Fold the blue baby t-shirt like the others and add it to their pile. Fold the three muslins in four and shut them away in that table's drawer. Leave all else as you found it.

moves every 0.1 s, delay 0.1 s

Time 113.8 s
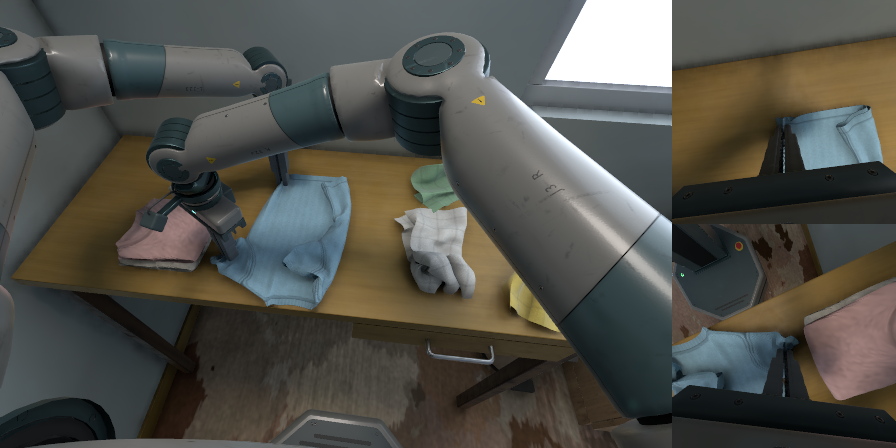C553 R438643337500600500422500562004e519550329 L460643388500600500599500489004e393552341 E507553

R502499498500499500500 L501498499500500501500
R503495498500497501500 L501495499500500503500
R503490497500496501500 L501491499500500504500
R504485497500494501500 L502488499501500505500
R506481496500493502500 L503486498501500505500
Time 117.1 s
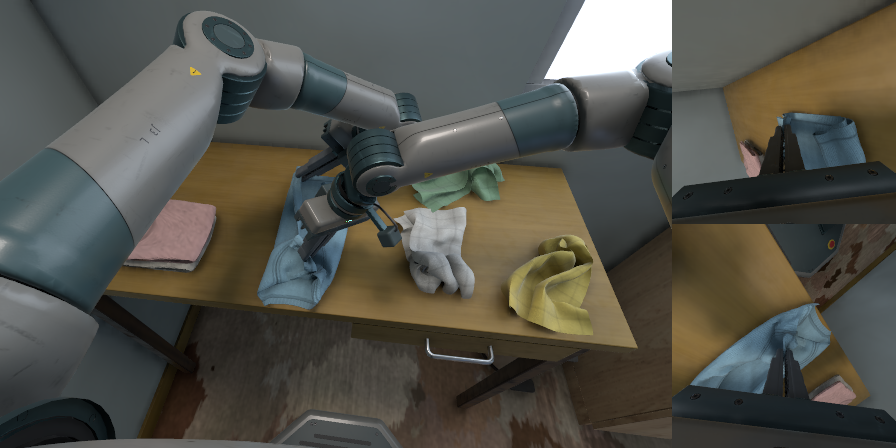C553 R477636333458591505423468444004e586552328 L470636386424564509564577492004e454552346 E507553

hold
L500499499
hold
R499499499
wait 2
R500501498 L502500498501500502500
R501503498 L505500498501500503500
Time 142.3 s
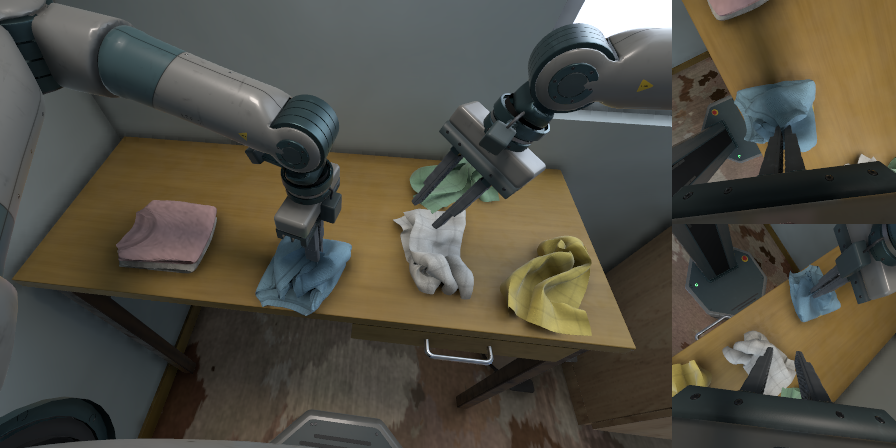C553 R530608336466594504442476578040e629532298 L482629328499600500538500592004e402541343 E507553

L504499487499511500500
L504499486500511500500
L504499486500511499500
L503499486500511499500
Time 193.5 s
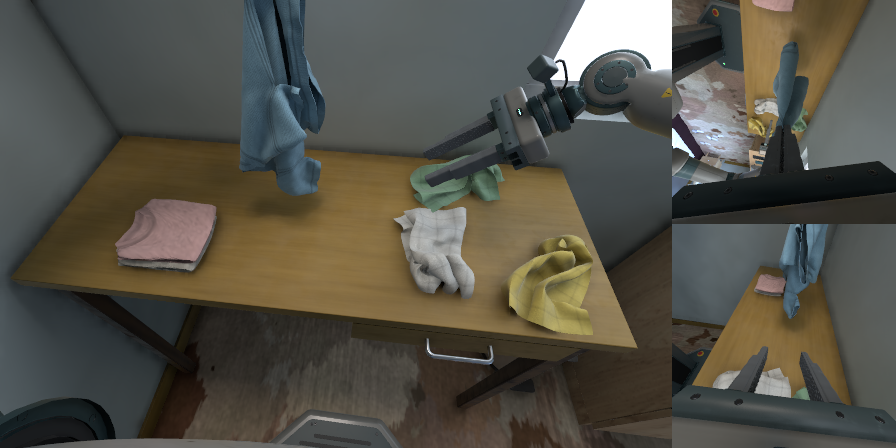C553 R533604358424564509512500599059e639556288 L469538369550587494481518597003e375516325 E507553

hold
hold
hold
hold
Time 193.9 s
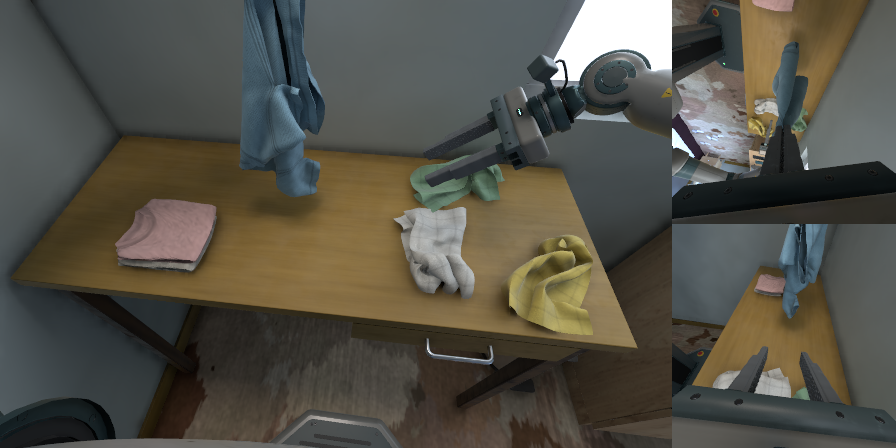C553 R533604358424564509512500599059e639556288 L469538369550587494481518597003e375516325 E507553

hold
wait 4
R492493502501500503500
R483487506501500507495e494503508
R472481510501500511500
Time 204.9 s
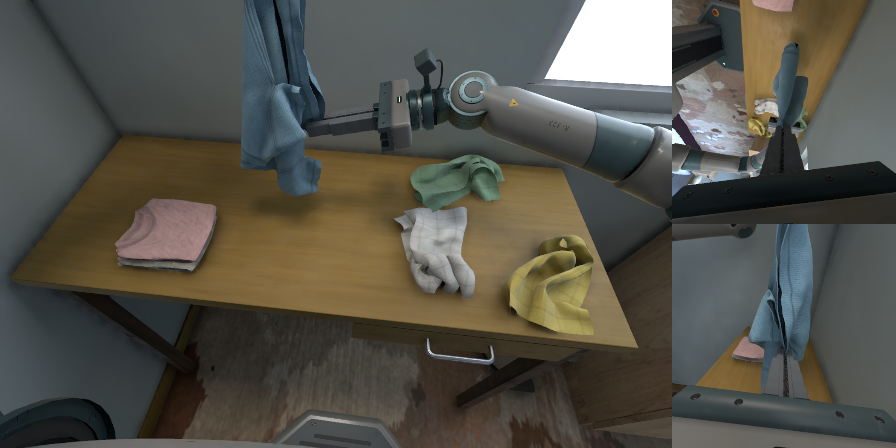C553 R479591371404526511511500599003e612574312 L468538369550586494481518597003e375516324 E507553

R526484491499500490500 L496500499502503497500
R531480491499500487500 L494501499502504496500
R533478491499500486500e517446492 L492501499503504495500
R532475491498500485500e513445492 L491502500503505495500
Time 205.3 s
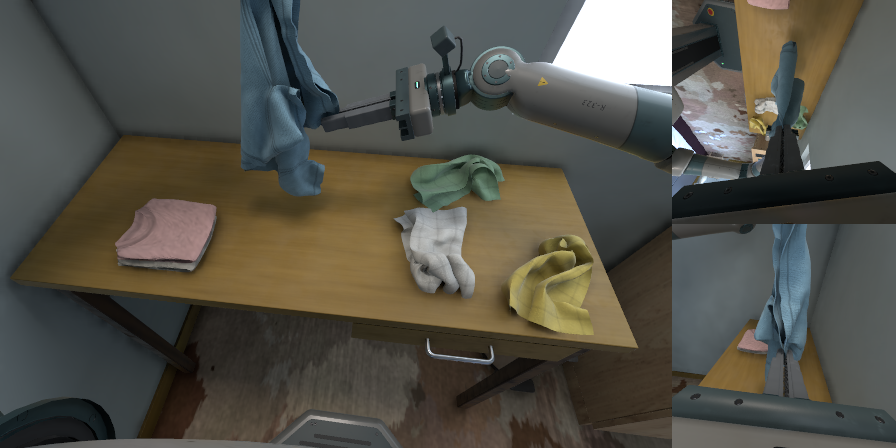C553 R487587369408537511511500599003e618562310 L467538369552585494485516598003e373518324 E507553

R529474491498500484500 L491503500503505495500
R524472493498500484500 L491503500503505495500
R521472494498500484500 L491504500503505495500
R518471495498500484500 L490504499503505495500
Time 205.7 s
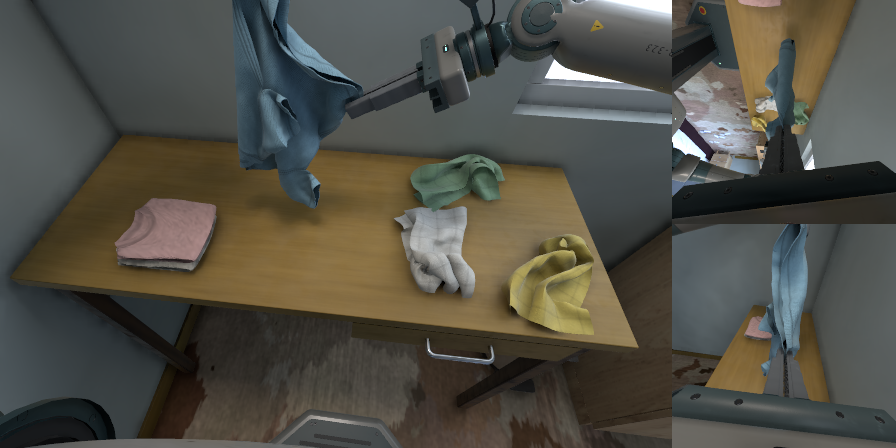C553 R498578366416553510511500599003e622543307 L464539369557582494492513599003e369522322 E507553

R516470495498500484500 L490505499503505495500
R514469495498500484500 L490505499503505495500e489510494
R513468495498500484500 L489506500503505495500
R512467495498500484500 L488507500503505495500
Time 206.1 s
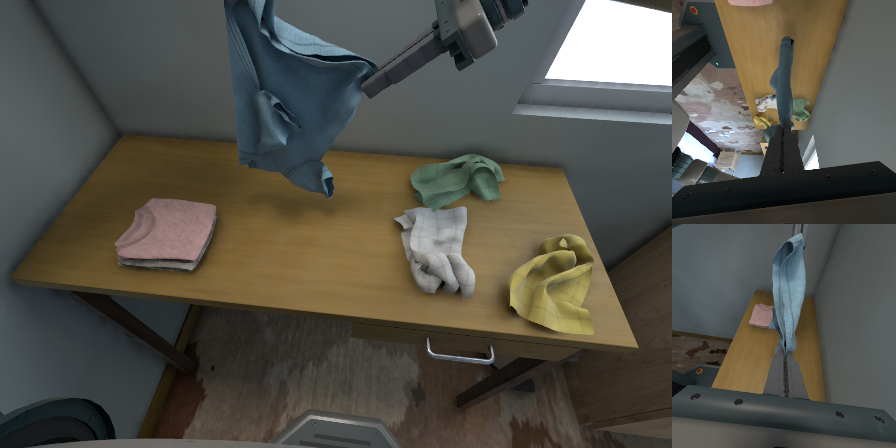C553 R503568365427568508511500599003e619527306 L460541369562578493498510599003e365526320 E507553

R511465495499500484500 L488509500504505495500
R510464496499500484500 L488510500504505495500
R509464497498500485500 L488511500504505495500
R507465497498500486500 L488510500503505495500
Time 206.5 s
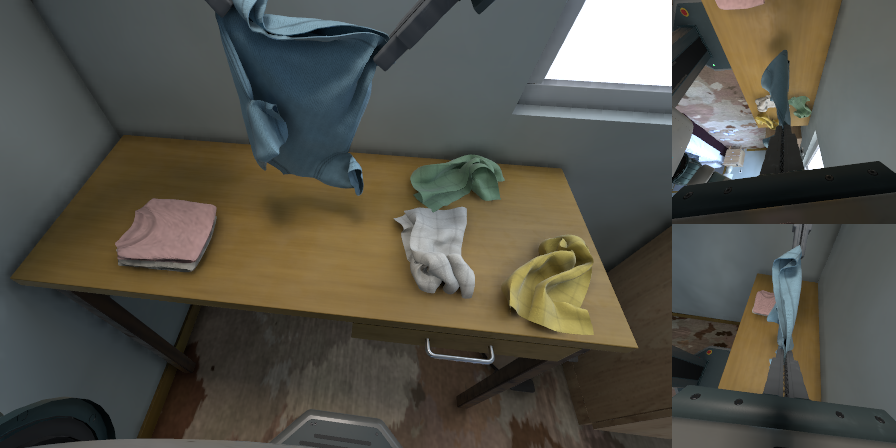C553 R507557364441580507512500599003e613513306 L456544370566575493505506600003e360530318 E507553

R505468497498500487500e471466501 L489511500503504496500
R503473497499500489500 L491509500503503497500
R502478498500500491500 L494507499502503498500
R502486498 L497503499
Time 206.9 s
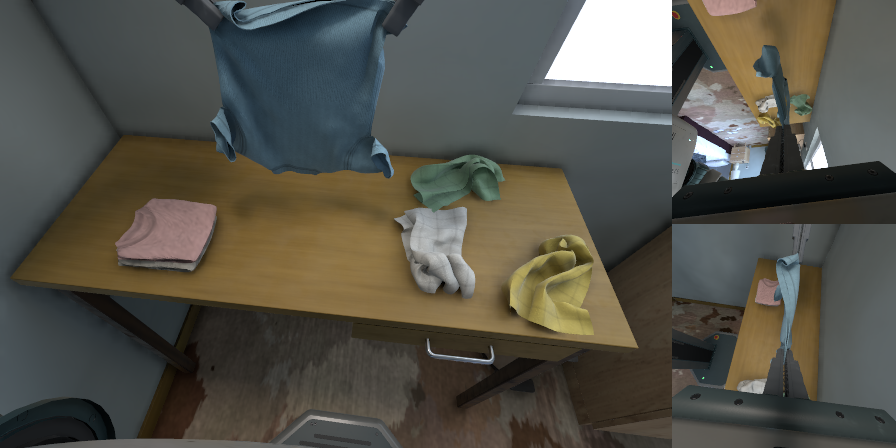C553 R509546363454589505512500599003e605501305 L452548370569572492510502600003e357535315 E507553

hold
R502498499500500499500
L501499499501500500500
hold
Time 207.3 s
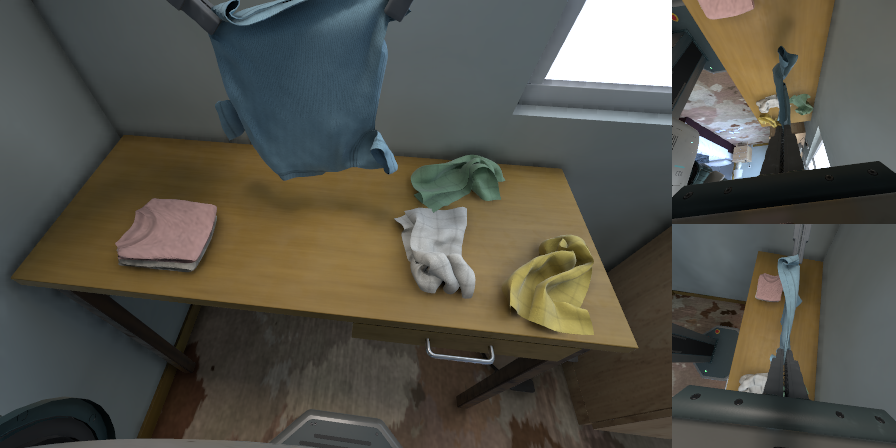C553 R509543363458591505511500599003e601497305 L451550371570571491512501599003e356536315 E507553

hold
hold
hold
R502499499
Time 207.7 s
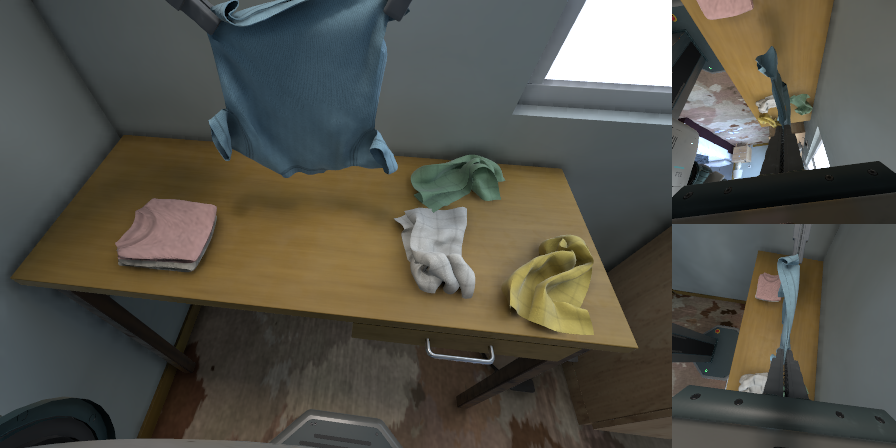C553 R509543363459591505511500599003e601497305 L451550371570571492511500599003e356536315 E507553

R503499499 L503498498
hold
hold
hold
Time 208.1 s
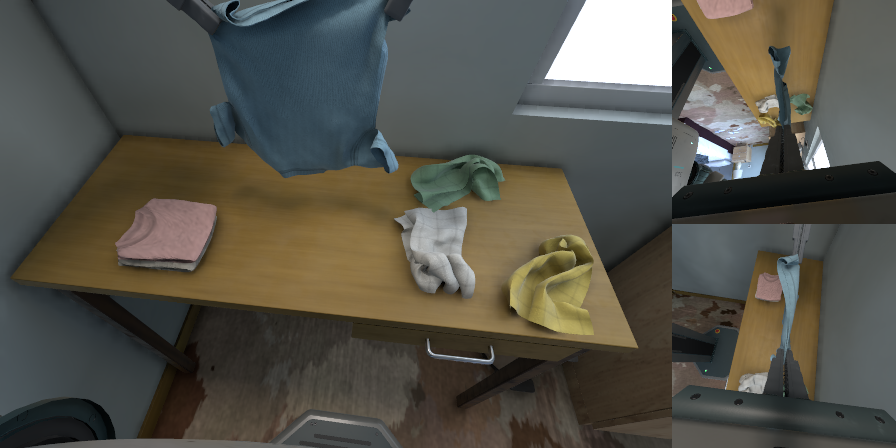C553 R509543363458591505511500599003e601497305 L452549371570571492511500599003e356536315 E507553

L501499499
hold
hold
hold
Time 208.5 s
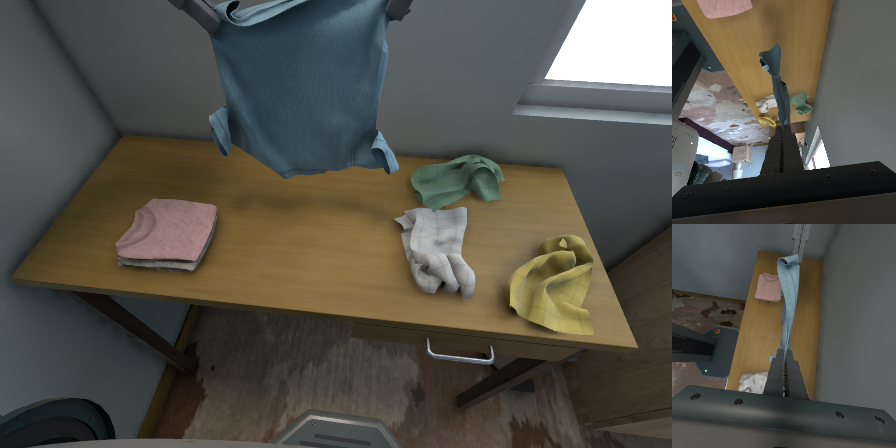C553 R509543363458591505511500599003e601497305 L452549371570571492511500599003e356536315 E507553

hold
hold
hold
hold
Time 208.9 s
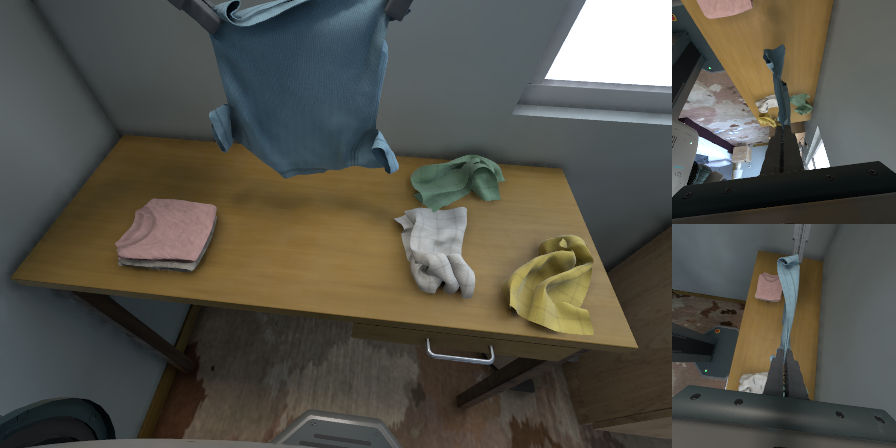C553 R509543363458591505511500599003e601497305 L452549371570571492511500599003e356536315 E507553

hold
hold
hold
hold
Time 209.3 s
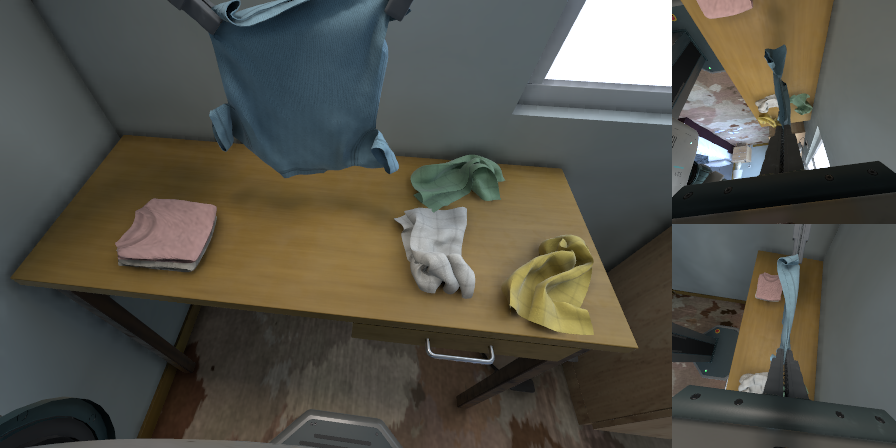C553 R509543363458591505511500599003e601497305 L452549371570571492511500599003e356536315 E507553

hold
hold
hold
hold
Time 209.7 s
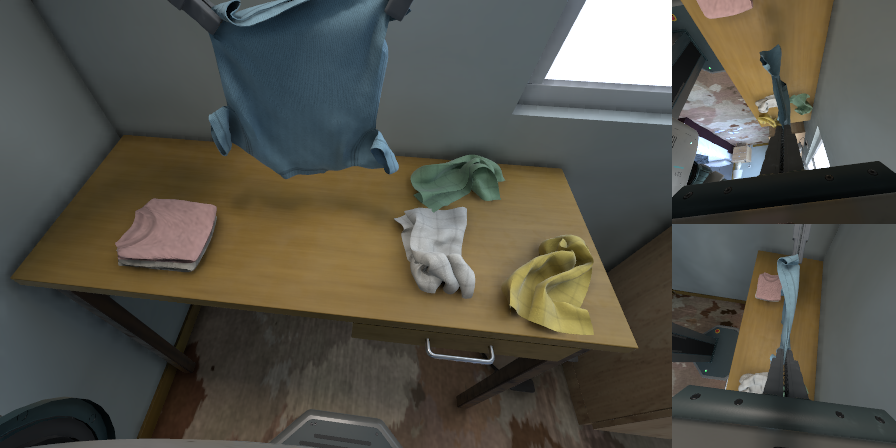C553 R509543363458591505511500599003e601497305 L452549371570571492511500599003e356536315 E507553

hold
hold
hold
hold
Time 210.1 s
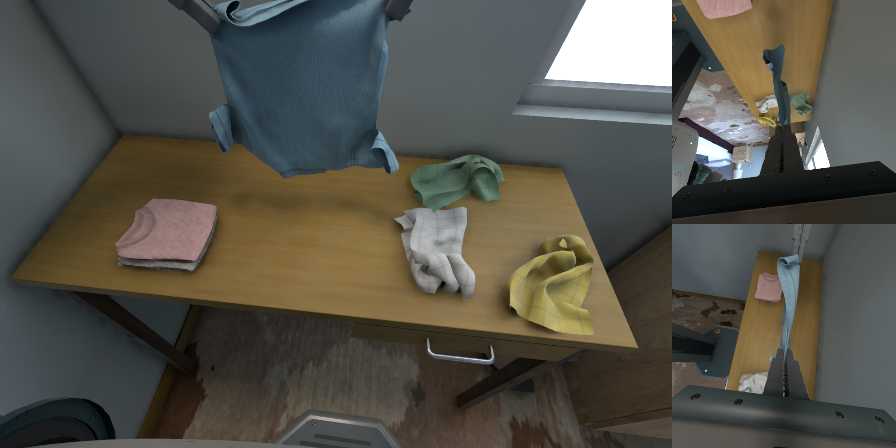C553 R509543363458591505511500599003e601497305 L452549371570571492511500599003e356536315 E507553

hold
hold
hold
R501499499 L500499499
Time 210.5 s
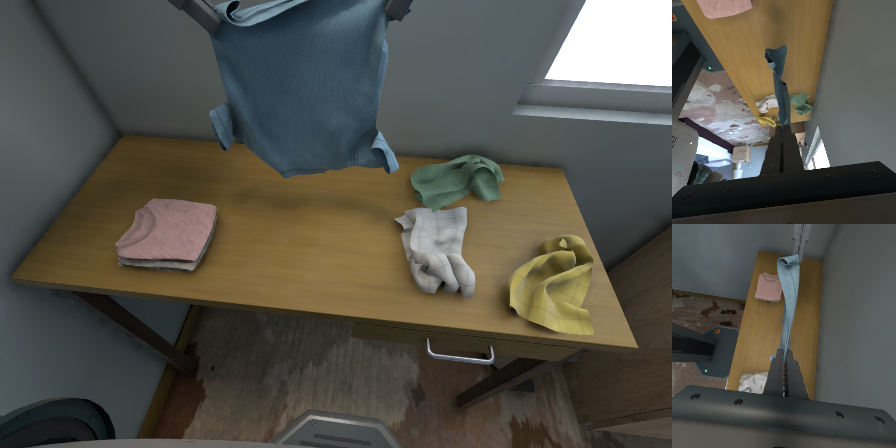C553 R509543363458591505511500599003e601497305 L452549371570571492511500599003e356536315 E507553

R499499500 L498499499 B499497500
R496499501 L495499501 B499494500
R494499501 L494498501 B498492501
R492499502 L492498503 B498490501
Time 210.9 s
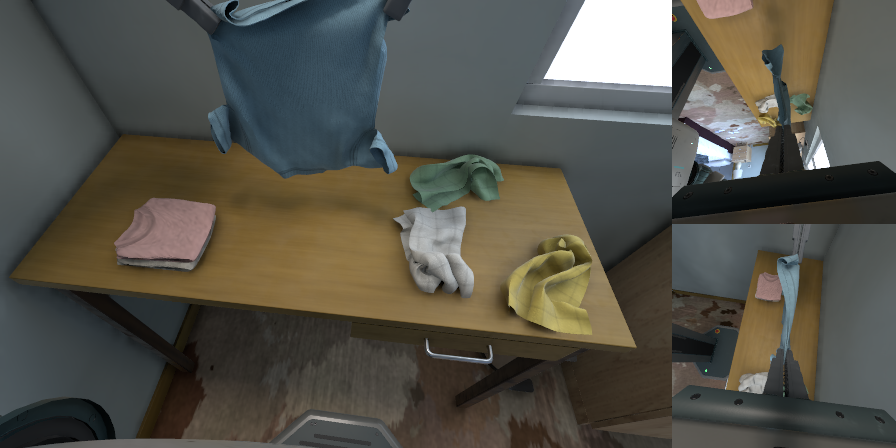C553 R509543364459591505511500599003e601497306 L451550371570571492511500599003e357536315 E507553

R488500503 L488499503 B497488501
R486499503 L486499504 B497487501
R485499504 L485499505 B497486501
R485498504 L484499505 B497486501
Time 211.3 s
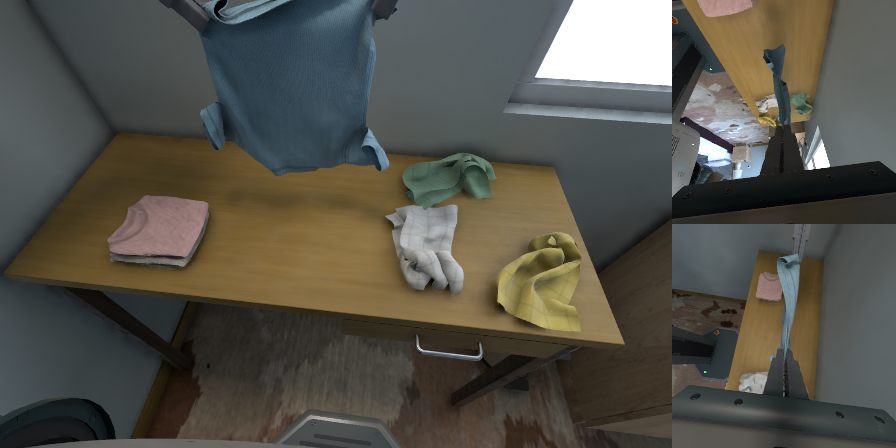C553 R505543365459591505511500599003e597497308 L447549372570571492511500599003e355537314 E507553

R485499505 L485499505 B497486501
R486499505 L486499505 B497486501
R486499504 L487499504500501501500 B497487501
R489499503500501501500 L488499504 B498489501
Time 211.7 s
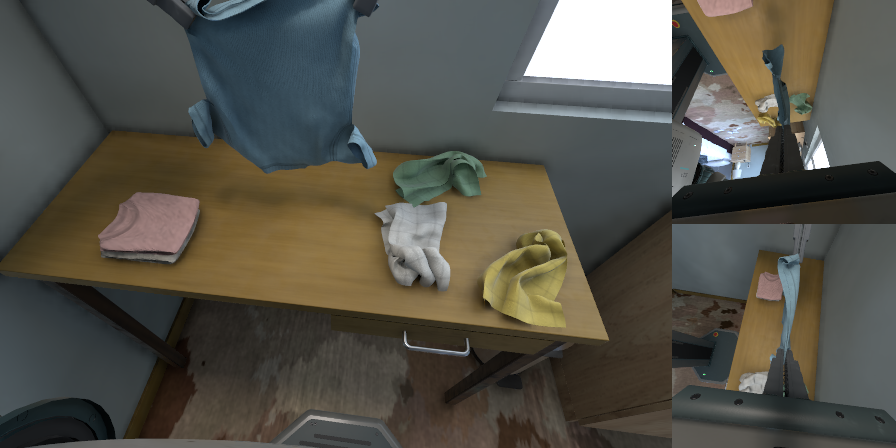C553 R499543367459591505511500599003e592497310 L441549375570571492511500599003e355537313 E507553

R490498502 L490498503 B498492500
R492499502 L492499503 B499494500
L495499501 B499496500
R498499500
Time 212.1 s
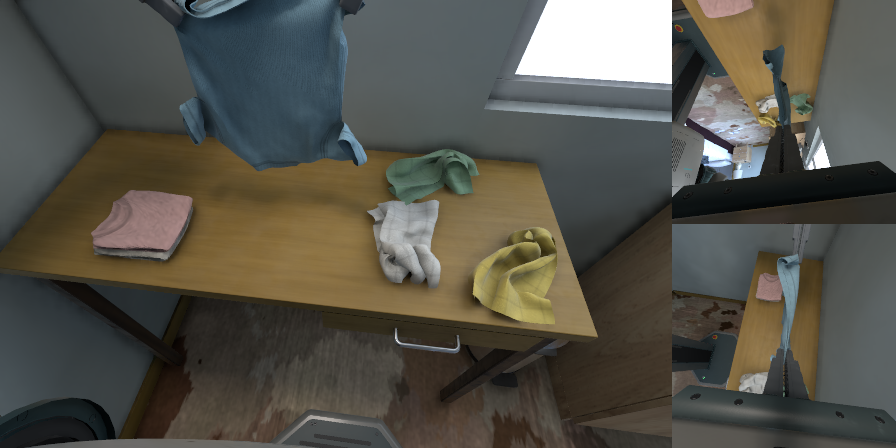C553 R495543369458591505512500599003e588497312 L437549376570571491512500599003e355537314 E507553

hold
hold
hold
hold
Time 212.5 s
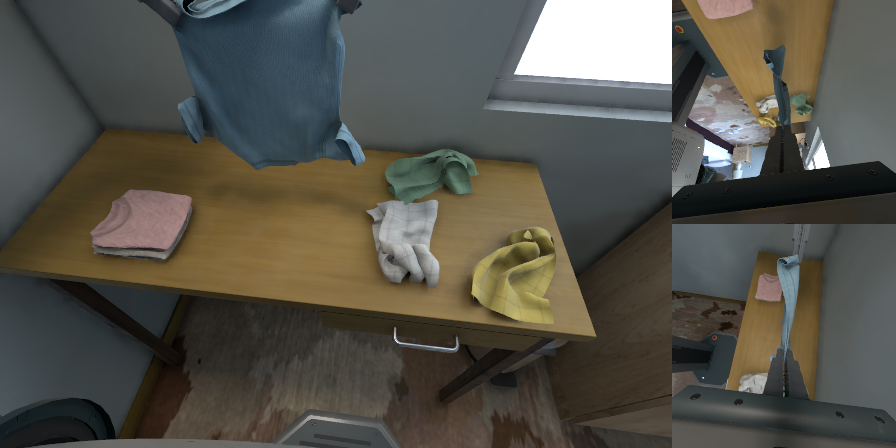C553 R495543369458591505512500599003e588497312 L437549377570571491512500599003e355537313 E507553

hold
R501499498
hold
hold
hold
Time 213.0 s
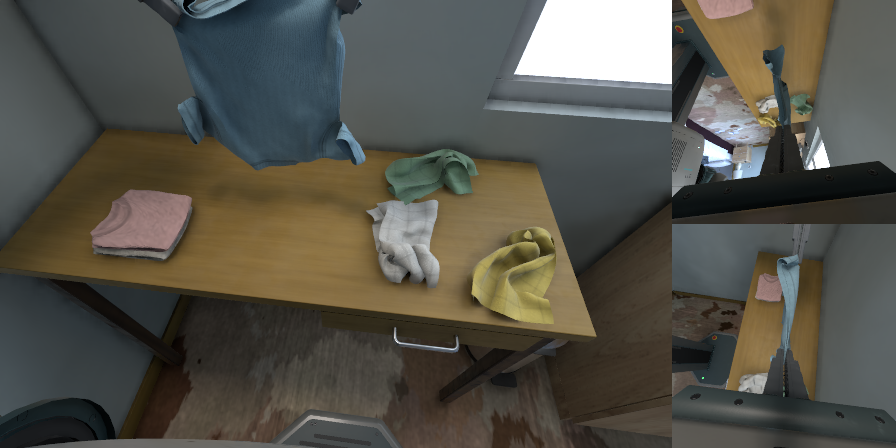C553 R494543369458591505512500599003e588497312 L437549377570571491512500599003e355537313 E507553

hold
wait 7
R501499494 L500499495
R500499489 L500500490500500501500
R500499484 L499500486
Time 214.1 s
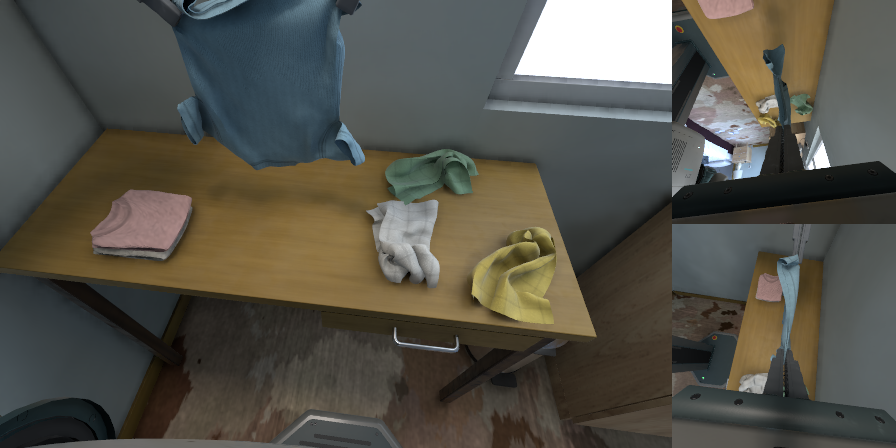C553 R494543368458591505512500599003e588497312 L437550376570571491512500599003e355537313 E507553

R499499481 L499500483501500502500
R499499479 L498500481
R499500477 L498501479500500502500
R498500474 L498503476500500502500
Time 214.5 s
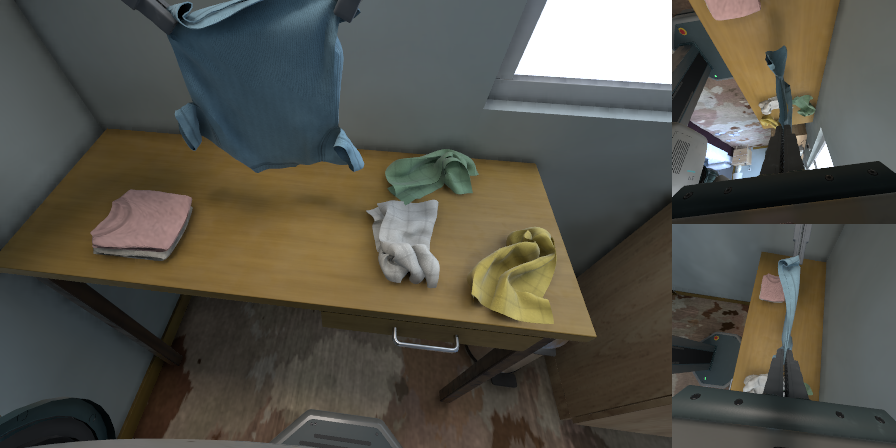C553 R494543363458591506512500599003e591496310 L436550371569572492512500599003e352538310 E507553

R498501471 L498504474500500503500
R498502469 L498504471
R498502466e509493491 L497505470500501503500
R497503464e508492490 L497506468500501503500
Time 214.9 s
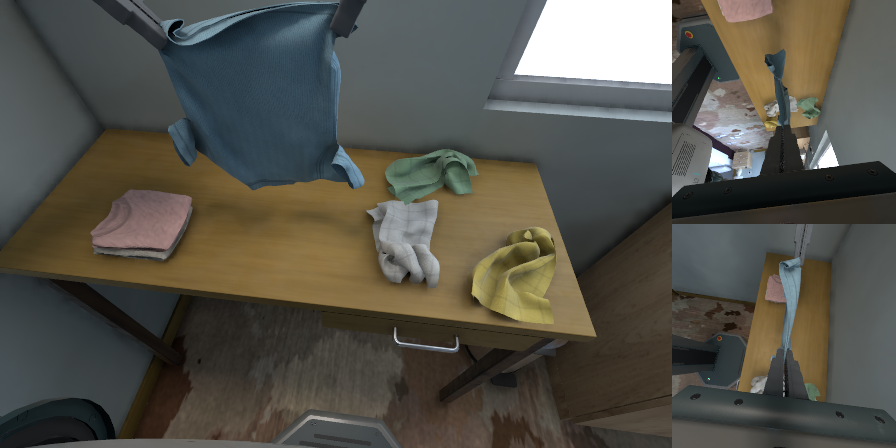C553 R493544353458591506512500599003e594494307 L435552362567574492512500599003e348539305 E507553

R497504462 L497507466500501503500
R497505461 L496508464500500503500
R497505460 L496508464500500504500
R496506460 L496509464500500504500
